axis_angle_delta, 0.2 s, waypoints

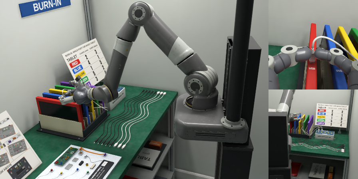R 752 -85 239, 95 -23 -20, -22 -97 6, 4, tips 0 -15 159, 30 95 177, 0 12 161, -30 123 158. Base. Camera 108 1139 854, 19 -89 -41, -98 -19 -6

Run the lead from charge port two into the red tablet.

position: 0.0 -0.1 -0.9; rotation: 0.69 0.69 -0.20 0.4; gripper: 0.0; thumb: 0.0 1.2 -0.8; index: 0.0 0.0 0.0; middle: 0.0 -2.0 -1.2; ring: 0.0 0.0 0.0
base: 0.0 0.0 0.0
